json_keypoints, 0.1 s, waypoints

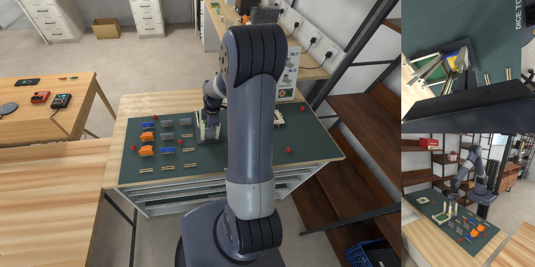R 496 -26 111, 0 0 -100, -99 12 0, 3. Base. Camera 12 137 747, 58 -14 -80, -23 -97 0
{"arm": {"points": [496.0, -26.7, 231.4, 507.2, -27.9, 111.4, 484.5, -25.1, 111.4]}, "base": [0.0, 0.0, 0.000]}

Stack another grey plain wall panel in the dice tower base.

{"arm": {"points": [494.9, -26.9, 226.9, 513.9, -29.1, 107.0, 476.4, -24.4, 106.9]}, "base": [0.4, -0.3, 0.001]}
